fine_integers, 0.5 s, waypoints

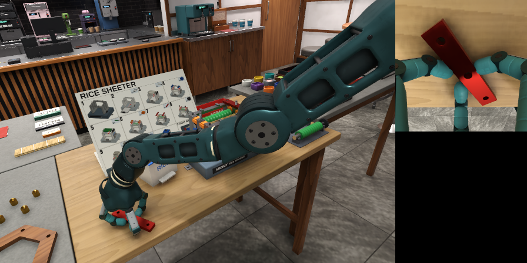R 622 157 798, 0 0 -100, -87 -50 0, 26, tips 0 -19 134, 23 13 137, -16 9 135. Base. Camera 231 445 1311, 43 -76 -48, -89 -46 -7
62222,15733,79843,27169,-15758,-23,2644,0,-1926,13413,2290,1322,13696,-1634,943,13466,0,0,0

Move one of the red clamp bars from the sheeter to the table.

62245,15689,79882,27188,-15754,-19,5049,0,-3408,13738,2810,1649,13621,-2809,1591,13599,-21,0,-6
